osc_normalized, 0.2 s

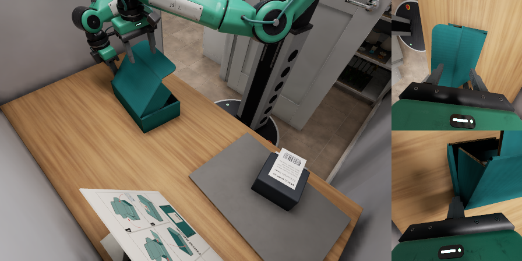R 666 -146 87, -17 17 -97, -4 98 18, 0. L 607 -14 232, -9 0 -100, 99 4 -9, 66. Base. Camera 849 575 642, -40 -48 -78, -81 58 6

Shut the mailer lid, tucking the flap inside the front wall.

[0.000, 0.000, 0.000, 0.000, 0.000, 0.000, 1.00, 0.007, -0.003, -0.006, 0.000, 0.000, 0.000, -0.20, 0.000, 0.000, 0.000]
